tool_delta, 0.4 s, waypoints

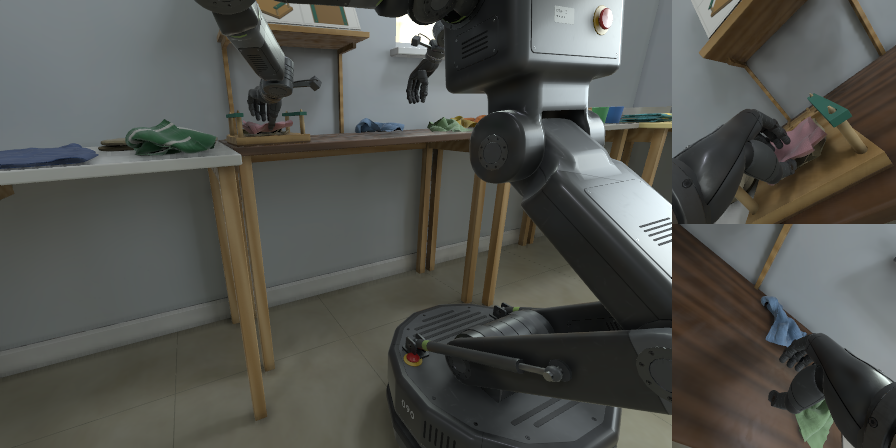R 303 -55 1258, -1 100 0, -42 0 91, 47, tips 15 16 125, 21 78 126, 4 78 125, -13 78 122, -28 80 109. L -196 4 976, -24 81 54, 33 59 -74, 25, tips 15 -27 125, 21 -67 125, 4 -67 125, -13 -67 122, -27 -69 109. Base. Camera 848, -1 32 95, 100 3 0

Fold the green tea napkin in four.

R500500500500500500499t500500500i499500500m500500500r500500500l500500501 L501516457496500501500t500500500i500500500m500500500r500500500l500500500 B500500500
